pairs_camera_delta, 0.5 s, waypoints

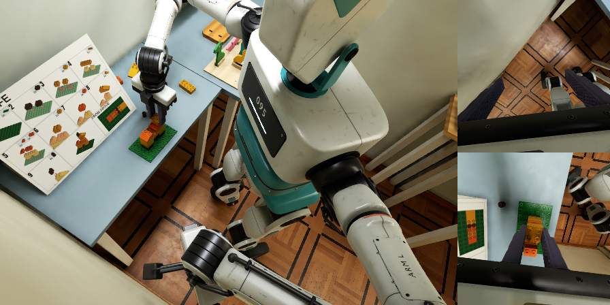R -242 -117 961, -16 47 87, 85 52 -13, 30. L -70 271 637, -16 47 87, -33 -86 40, 128. Base. Camera 927, 16 -47 -87

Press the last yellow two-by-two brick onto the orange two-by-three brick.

R: position x=-2 y=+7 z=+14 rotation rx=+0.0 ry=-0.2 rz=-0.5 grip=-10 | L: position x=+0 y=+0 z=+0 | base forward=-1 left=+0 turn_left=+0.0
